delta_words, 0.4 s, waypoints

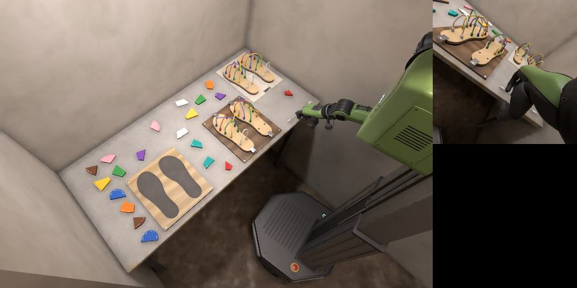R 417 1031 696, 0 100 3, -72 -2 69, 13, tips 17 27 107, 18 66 108, 7 43 74, -10 40 66. Base. Camera 1105, 1 87 49, 100 -1 0

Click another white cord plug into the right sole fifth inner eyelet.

R left 21 down 20 away 24 cw 2 close 1t500500499i500498500m500500500r500500500 B500500500
